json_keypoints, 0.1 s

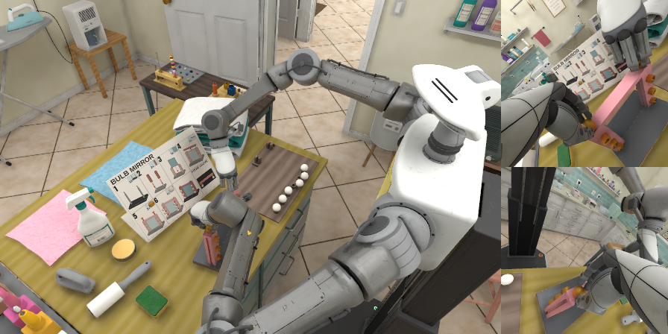R 598 51 240, 0 -1 -100, -71 70 -1, 17, tips 16 33 134, 26 66 136, 7 66 135, -11 44 71. L 565 236 240, 0 1 -100, -99 15 0, 16, tips 16 -34 135, 26 -67 136, 7 -67 136, -11 -43 71. Base. Camera 157 669 1120, 35 -60 -72, -87 -50 -1
{"right": {"points": [598.4, 52.3, 360.1, 611.6, 38.3, 240.3, 585.3, 64.0, 240.0], "thumb": [15.6, 32.7, 134.5], "index": [25.7, 65.6, 135.5], "middle": [6.6, 65.9, 135.0], "ring": [-10.7, 43.7, 71.1]}, "left": {"points": [564.9, 234.5, 360.4, 546.9, 238.3, 240.4, 582.8, 232.9, 240.4], "thumb": [15.8, -34.1, 134.7], "index": [26.2, -66.8, 136.0], "middle": [6.8, -66.6, 135.5], "ring": [-10.6, -43.5, 71.2]}, "base": [0.0, 0.0, 0.000]}

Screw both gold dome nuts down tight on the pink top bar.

{"right": {"points": [598.6, 51.2, 358.8, 601.8, 40.2, 238.8, 594.9, 62.2, 238.8], "thumb": [16.1, 36.2, 134.5], "index": [25.4, 65.5, 135.4], "middle": [6.6, 65.8, 135.7], "ring": [-10.7, 43.7, 71.2]}, "left": {"points": [565.8, 235.6, 358.1, 552.2, 245.7, 238.1, 579.0, 225.7, 238.1], "thumb": [15.8, -36.2, 134.6], "index": [25.3, -64.7, 135.1], "middle": [7.0, -65.8, 135.5], "ring": [-10.6, -43.2, 71.7]}, "base": [0.1, -0.1, 0.000]}
